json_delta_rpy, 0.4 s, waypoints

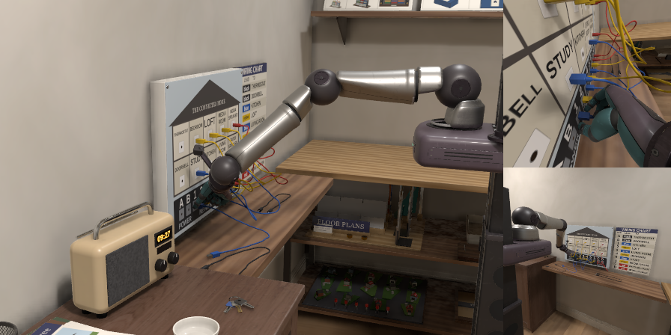R 752 102 114, 66 -9 -74, -14 -99 0, 12, tips 14 27 124, 15 67 125, 6 42 72, -10 41 64, -22 39 57. Base. Camera 82 1604 624, 31 -92 -24, -95 -32 1

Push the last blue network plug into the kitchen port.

{"arm": {"position": {"x": -5.1, "y": 1.5, "z": 6.0}, "thumb": {"thumb_x": 0.5, "thumb_y": -0.6, "thumb_z": 0.0}, "index": {"index_x": -0.1, "index_y": -0.8, "index_z": -0.1}, "middle": {"middle_x": -0.2, "middle_y": 1.1, "middle_z": 2.4}, "ring": {"ring_x": 0.0, "ring_y": -1.0, "ring_z": 1.8}, "little": {"little_x": 0.9, "little_y": 0.0, "little_z": 2.4}}}
